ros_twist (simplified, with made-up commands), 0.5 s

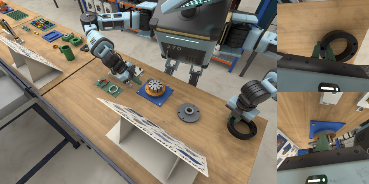R 398 -150 883, -18 64 -75, -97 -26 1, 0. L 404 349 839, 0 0 -100, 47 88 0, 18. Base. Camera 907 148 1522, -54 -33 -77, -45 89 -7

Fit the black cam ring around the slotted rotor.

right_twist: {linear: {x: 0.000, y: 0.000, z: 0.000}, angular: {x: 0.00, y: 0.00, z: 0.00}}
right_gripper: {position: 0.000}
left_twist: {linear: {x: 0.001, y: -0.008, z: 0.046}, angular: {x: 0.00, y: 0.00, z: -0.07}}
left_gripper: {position: 0.000}
cmd_vel: {linear: {x: 0.000, y: 0.000}, angular: {z: 0.000}}
